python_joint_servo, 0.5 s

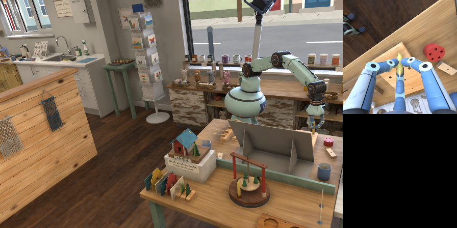R joints 41 55 52 5 67 21, 496 -436 80, 0 0 -100, 45 -89 0, 7, tips 0 -12 145, 10 5 145, -9 6 145. Torso joints 282. Base. Camera 694 -2109 987, -54 73 -42, 83 54 -14
arm.servo_j([0.709, 0.958, 0.909, 0.093, 1.177, 0.363])
arm.gripper.move(0.007)
arm.move_thumb(0.000, -0.012, 0.145)
arm.move_index(0.010, 0.005, 0.145)
arm.move_middle(-0.009, 0.006, 0.145)
torso.move(0.282)
base.move(0.000, 0.000, 0.000)

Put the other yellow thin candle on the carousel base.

arm.servo_j([0.716, 0.914, 0.900, 0.092, 1.230, 0.365])
arm.gripper.move(0.000)
arm.move_thumb(0.000, 0.003, 0.137)
arm.move_index(-0.010, -0.005, 0.132)
arm.move_middle(0.008, -0.005, 0.133)
